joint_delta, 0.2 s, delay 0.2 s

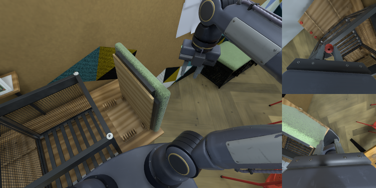R joints -17 -16 -14 102 -24 93 42, 288 -327 527, 3 0 -100, -64 -77 -2, 36. L joints -7 -5 -36 94 -21 80 29, 303 464 467, 1 0 -100, 84 -55 1, 29. Torso joints 578. Base. Camera 37 -27 881, 53 -22 -82, -38 -92 0

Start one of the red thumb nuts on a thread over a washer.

L447575577494520488709495 B500500500
